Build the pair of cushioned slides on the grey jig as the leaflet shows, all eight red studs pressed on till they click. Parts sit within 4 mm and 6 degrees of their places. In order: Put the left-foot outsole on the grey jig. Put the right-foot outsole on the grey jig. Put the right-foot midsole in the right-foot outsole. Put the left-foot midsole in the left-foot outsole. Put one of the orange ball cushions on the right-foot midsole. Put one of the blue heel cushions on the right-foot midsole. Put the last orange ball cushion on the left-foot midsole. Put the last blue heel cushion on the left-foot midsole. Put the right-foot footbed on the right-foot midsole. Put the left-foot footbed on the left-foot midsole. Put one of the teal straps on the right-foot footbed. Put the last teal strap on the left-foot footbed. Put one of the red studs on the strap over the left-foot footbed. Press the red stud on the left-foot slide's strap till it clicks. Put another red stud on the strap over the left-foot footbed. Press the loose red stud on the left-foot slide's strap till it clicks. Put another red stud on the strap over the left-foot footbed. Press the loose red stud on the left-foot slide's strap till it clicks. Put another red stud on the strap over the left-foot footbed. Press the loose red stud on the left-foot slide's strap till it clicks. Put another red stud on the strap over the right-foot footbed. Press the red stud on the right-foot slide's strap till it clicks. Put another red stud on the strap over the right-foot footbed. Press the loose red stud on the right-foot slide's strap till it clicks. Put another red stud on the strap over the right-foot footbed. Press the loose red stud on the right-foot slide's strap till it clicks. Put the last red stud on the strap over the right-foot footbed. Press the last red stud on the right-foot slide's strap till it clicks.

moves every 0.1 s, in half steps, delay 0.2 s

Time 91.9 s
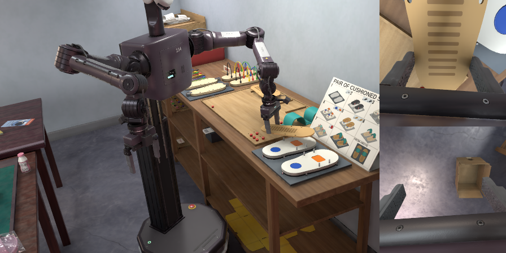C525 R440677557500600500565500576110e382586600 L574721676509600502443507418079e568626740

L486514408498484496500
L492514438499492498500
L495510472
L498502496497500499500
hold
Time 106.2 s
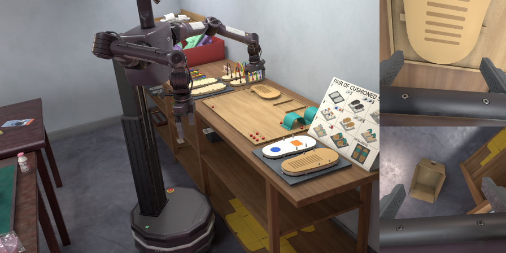C525 R477677614500600500534500594110e408586634 L584731875500600500408500460110e520626852

L507514476
L507502470
L507498470
L507500474
L503500484
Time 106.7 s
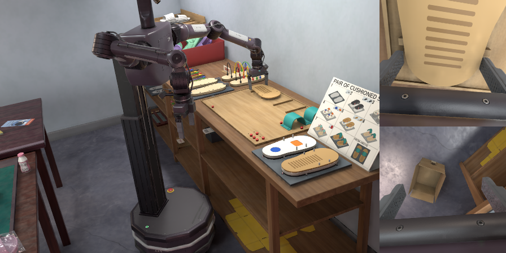C525 R477677614500600500534500594110e408586634 L587735868500600500408500461110e522629849

hold
hold
L496498502500500500466
hold
hold
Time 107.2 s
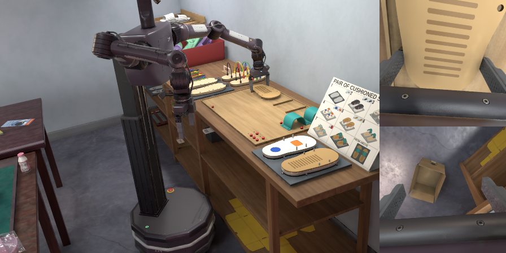C525 R477677614500600500534500594110e408586634 L588736866500600500408500461110e523629848

hold
hold
hold
hold
hold
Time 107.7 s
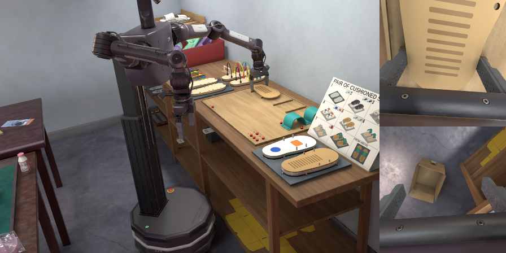C525 R477677614500600500534500594110e408586634 L588736866500600500408500461094e523629848

hold
hold
hold
L492476490500498500500
L483456477500494500500
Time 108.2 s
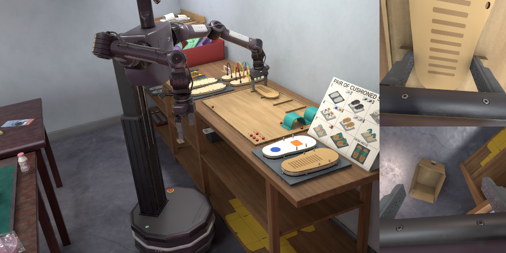C525 R477677614500600500534500594110e408586634 L588736866500600500408500461080e523629848

L462454443500486498496
L443460410498478496500
L433466392498474496500
L428476384498472498500
L428484380498472498500
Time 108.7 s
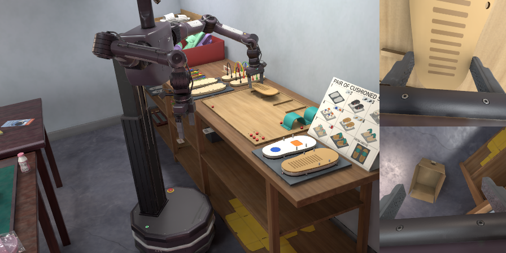C525 R477677614500600500534500594110e408586634 L577725848503600500415502447079e511620862

L430488378498472496500
L428492380498470496500
L426494382498470496500
L426496382498470496500
L426498382498470496500
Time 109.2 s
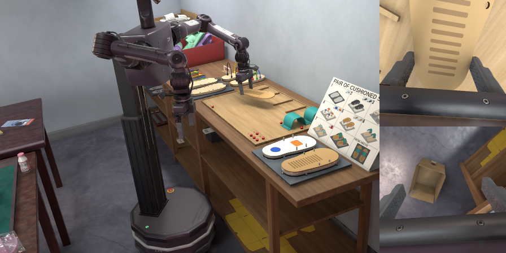C525 R477677614500600500534500594110e408586634 L556722812507600500435505424079e508621865

L428500382500472496500e558506444
L428502384500472498500e570502422
L430504386500470496500e571508412
L433508392500470496500e565520398
L443512412500476498500e551522406
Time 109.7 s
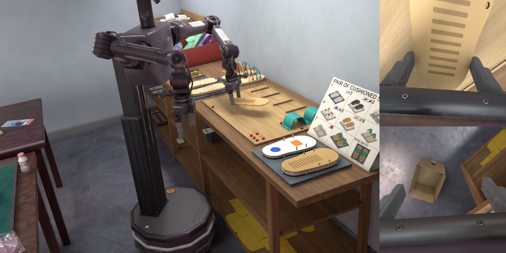C525 R477677614500600500534500594110e408586634 L538723783511599503456507410079e523623848

L460514439500484498500
L479510471
L494502494498498500500
L500500504498498500500
hold
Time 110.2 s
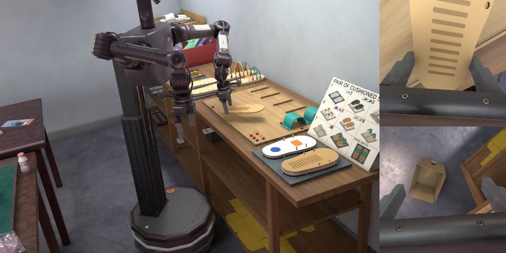C525 R477677614500600500534500594110e408586634 L529725768512599504468508406079e531627832

hold
hold
L498498502
B501498500
B506493500
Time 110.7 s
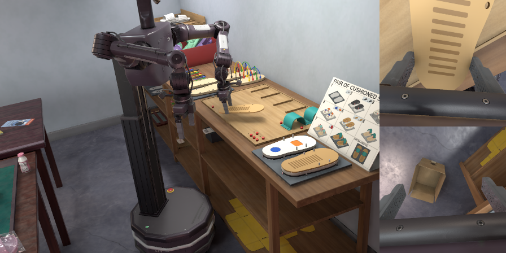C525 R477677614500600500534500594110e408586634 L529725768512599504469508405079e531627832

B512486500
B518479500
B523472500
B529466500
B533461500
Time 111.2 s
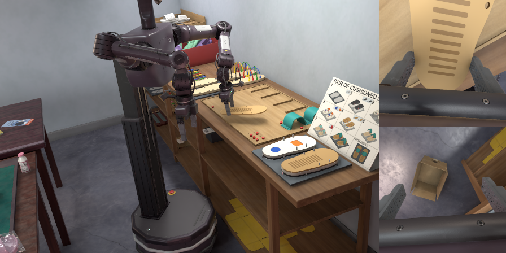C525 R481677604500600500534500594110e412586623 L533725758512599504468507405079e535627821

B536457500
B539453500
B542450500
B543449500
B543448500
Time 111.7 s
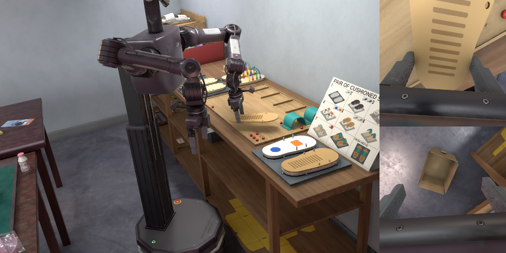C525 R492677573500600500534500594110e423586593 L544725728512599504468507405079e546627791

B542449500
B541451500
B539453499
B536457500
B533461500
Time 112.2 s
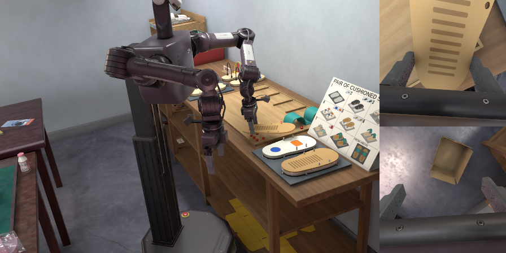C525 R505677536500600500534500594110e435586559 L558725690512599504468508405079e558627757

B529466500
B523472500
B518479500
B512486500
B506493500
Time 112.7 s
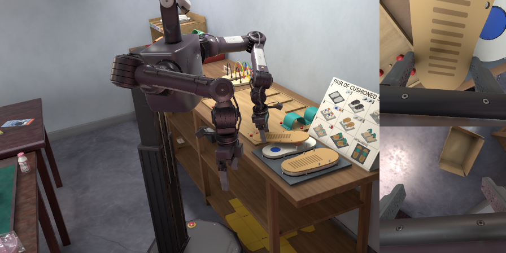C525 R512678517500600501534500594110e443586538 L565725671511599504468508405079e566627736

hold
hold
hold
hold
hold
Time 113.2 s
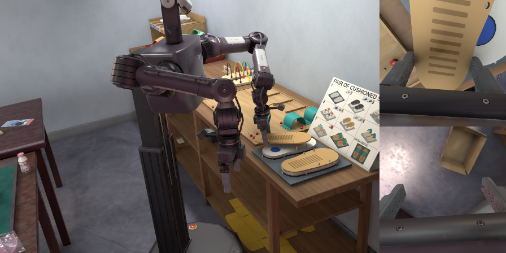C525 R512677516500600500534500594110e444586536 L565725670512599504468507405079e567627734

hold
hold
hold
hold
L500502504
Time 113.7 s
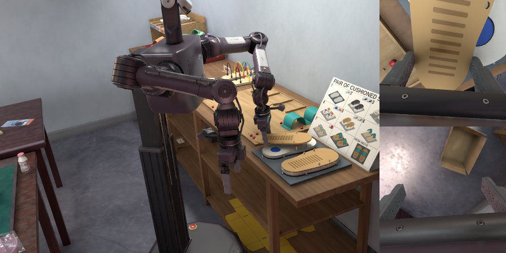C525 R513677515500600500534500594110e444586535 L565725669512599504468508405079e567627734

L502518508
L502532512498500498524
L502522510
L500506506
hold
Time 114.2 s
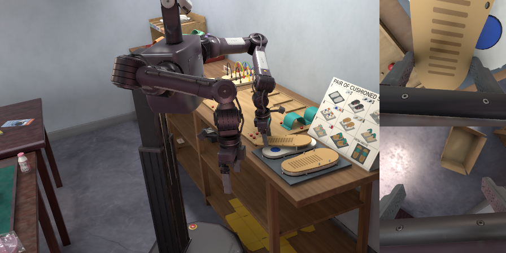C525 R513677515500600500534500594110e444586535 L566730671512599503469507405079e566629735

hold
hold
hold
hold
L498500500500498500500
L499500482498478500500
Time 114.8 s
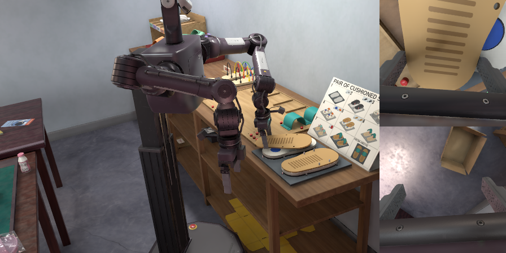C525 R513677515500600500534500594110e444586535 L566730671512599503468507405103e566629735

L503500462494458498500
L511500456494448498500
L515500458494446498500
L517498461494450498500
L517498469494456498500
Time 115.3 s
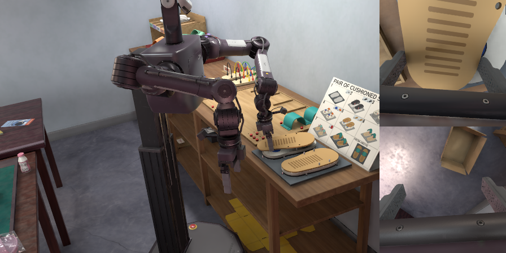C525 R513677515500600500534500594110e444586535 L568730662512599504505503400103e569633726

L510498486496474498500
L502498498498490498500
hold
hold
hold
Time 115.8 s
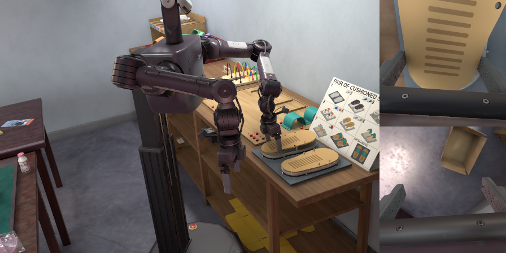C525 R513677515500600500534500594110e444586535 L571730657513599504527500404103e569634723

hold
hold
L500500504
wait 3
L502500492498486500500e504496486
L503500482496474498500e507492474
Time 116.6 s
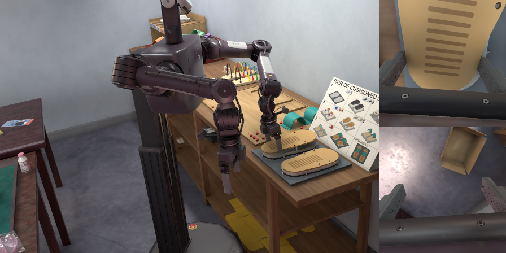C525 R513677515500600500534500594110e444586535 L571730657512599504528500404103e569634723

L504498486498482498500
L500498496500494500500
hold
hold
hold
